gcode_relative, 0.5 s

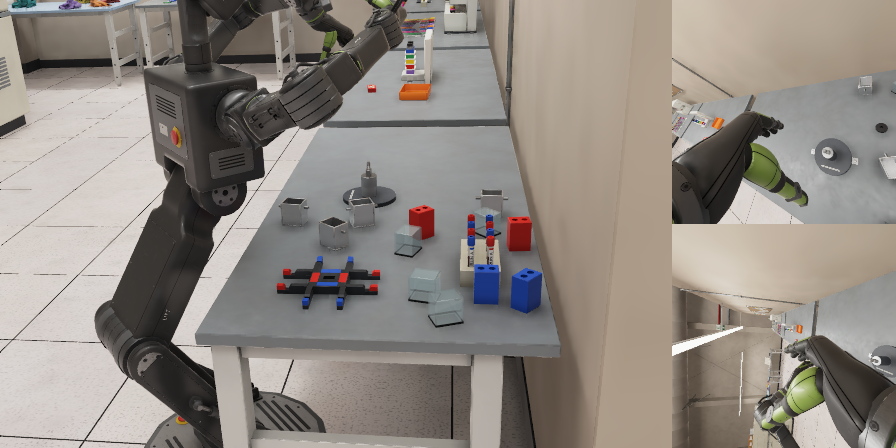R 372 -200 1421, 3 93 37, 91 13 -40, 96, tips 15 -12 123, 21 106 124, 4 106 125, -13 107 122, -28 104 102. L 426 33 1230, 0 0 -100, -100 0 0, 96, tips 15 12 123, 21 -106 124, 4 -106 125, -13 -107 122, -28 -104 102. Base. Camera -639 -1641 1606, 48 79 -38, 84 -54 -5

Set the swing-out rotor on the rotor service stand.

T1 G91 G1 X73.4 Y-86.3 Z-25.5 A40.0 B33.9 C-2.7 S96.0
